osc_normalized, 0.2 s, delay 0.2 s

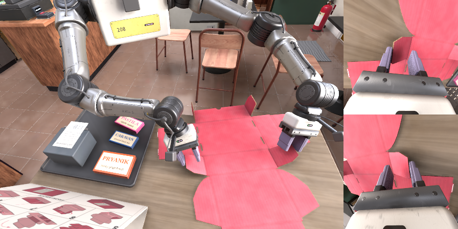R 633 68 919, 42 22 -88, -16 -94 -31, 41. L 683 390 920, 33 -34 -88, -15 -94 31, 40. Camera 917 -16 1434, -68 10 -72, 23 97 -8

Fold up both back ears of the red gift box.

[0.021, 0.100, 0.075, 0.062, -0.009, -0.005, 0.14, -0.016, -0.098, 0.079, -0.064, 0.013, 0.007, 0.15]
